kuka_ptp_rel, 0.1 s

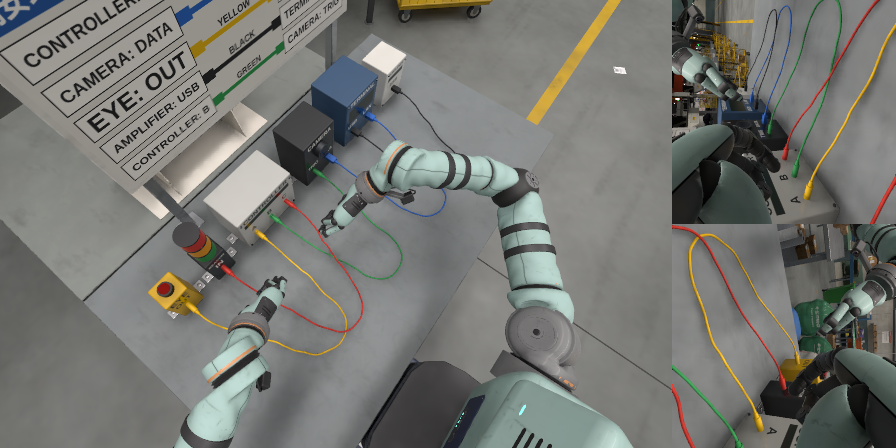R joints 67 75 -29 108 123 -76 -36, 554 -208 162, 54 3 -84, -6 100 0, 35, tips 13 7 94, 13 72 94, 5 37 62. L joints 94 53 -58 107 95 -66 -7, 560 12 154, 57 -2 -82, 3 100 0, 35, tips 13 -7 94, 13 -72 95, 5 -36 62. Torso joints 165. Base. Camera 378 24 821, 22 -31 -92, -79 -62 2

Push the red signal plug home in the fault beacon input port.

R: GRIP(35.3)
L: PTP_REL {A1 0.07, A2 0.07, A3 0.02, A4 0.26, A5 -0.02, A6 -0.10, A7 0.30}
L: GRIP(34.8)
